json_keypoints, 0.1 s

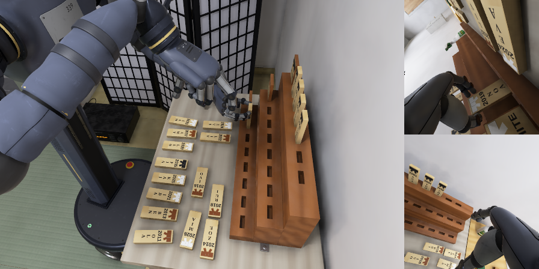R 540 -102 1205, 0 -1 -100, 100 0 0, 96, tips 15 -12 123, 24 105 124, 6 106 125, -10 40 67, -21 39 59. L 572 202 910, 98 21 -8, -21 98 0, 41, tips 14 -20 124, 24 -76 125, 6 -76 125, -10 -42 56, -22 -42 51. Base. Camera 708 -489 1585, -27 60 -76, 93 36 -5
{"right": {"points": [540.6, -101.8, 1325.2, 482.3, -102.4, 1205.3, 598.3, -102.5, 1205.0], "thumb": [15.0, -12.3, 123.0], "index": [23.7, 105.4, 124.3], "middle": [6.1, 106.3, 125.3], "ring": [-10.2, 40.3, 66.7], "little": [-21.1, 38.8, 59.4]}, "left": {"points": [455.0, 177.0, 919.3, 565.7, 231.6, 909.7, 578.3, 172.1, 909.5], "thumb": [14.0, -20.0, 124.2], "index": [23.8, -75.7, 125.5], "middle": [6.1, -75.8, 125.1], "ring": [-10.0, -42.4, 56.3], "little": [-22.2, -41.6, 51.3]}, "base": [0.0, 0.0, 0.000]}

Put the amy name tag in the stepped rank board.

{"right": {"points": [540.6, -101.9, 1325.2, 482.4, -102.2, 1205.3, 598.4, -102.3, 1205.1], "thumb": [14.9, -12.0, 123.1], "index": [23.8, 105.4, 124.3], "middle": [5.4, 106.3, 125.3], "ring": [-10.2, 40.4, 66.2], "little": [-20.8, 38.8, 59.4]}, "left": {"points": [447.1, 173.6, 929.8, 556.1, 230.0, 910.7, 569.7, 167.6, 910.5], "thumb": [15.1, -17.1, 124.2], "index": [23.8, -76.1, 125.5], "middle": [6.1, -76.1, 125.1], "ring": [-10.0, -41.0, 61.4], "little": [-21.6, -40.1, 55.5]}, "base": [0.0, -0.1, 0.000]}
